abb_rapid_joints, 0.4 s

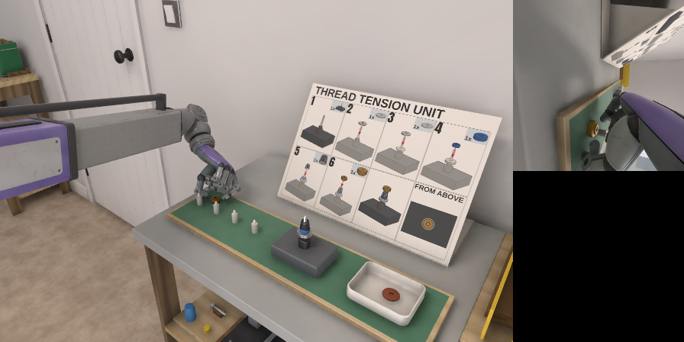R joints -24 77 292 -45 -112 65, 676 145 24, -63 -35 -70, 49 -87 0, 17, tips 17 23 104, 17 73 106, 6 36 87, -8 31 78, -18 32 70. Torso joints 651. Base. Camera 239 -523 531, 58 66 -48, 74 -67 -3
MoveAbsJ [-24.0,76.9,292.4,-44.7,-112.0,64.9], vmax, fine, tool0;
g_MoveTo 16.9;
Set_thumb [17.1,22.7,104.1];
Set_index [16.9,72.8,105.6];
Set_middle [6.3,36.3,86.6];
Set_ring [-8.2,30.9,78.3];
Set_little [-17.8,32.1,70.1];
Set_torso [651.0];
Set_base [0.0,0.0,0.0];

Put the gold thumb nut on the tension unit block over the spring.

MoveAbsJ [-24.0,76.2,295.0,-44.5,-111.5,65.4], vmax, fine, tool0;
g_MoveTo 16.7;
Set_thumb [16.7,22.4,104.8];
Set_index [17.3,71.9,105.3];
Set_middle [6.2,36.7,86.1];
Set_ring [-8.2,31.2,77.0];
Set_little [-17.5,32.4,70.0];
Set_base [-0.1,0.0,0.0];
